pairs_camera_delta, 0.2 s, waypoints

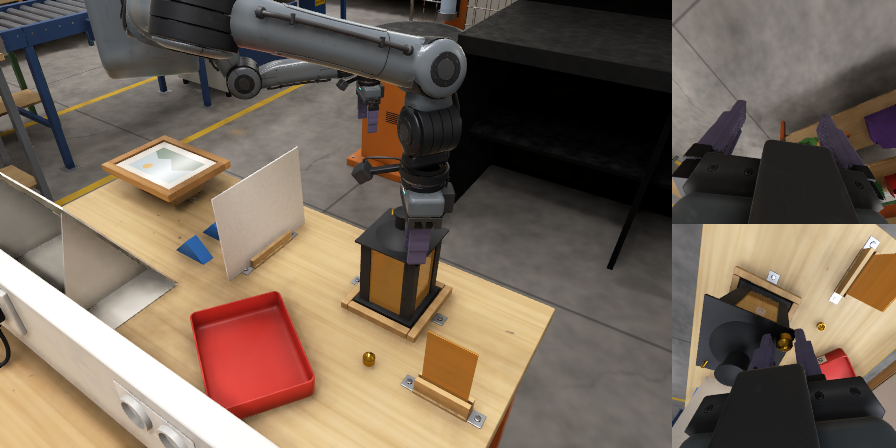R 125 39 807, 0 81 59, 1 59 -81, 29. L 97 -317 1582, 1 81 59, 25 57 -78, 94. Base. Camera 684, -1 -81 -59

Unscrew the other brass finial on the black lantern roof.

R: position x=+0 y=+0 z=+0 rotation rx=+0.2 ry=+40.8 rz=+29.8 | L: position x=+0 y=+0 z=+0 | base forward=+0 left=+0 turn_left=+0.0
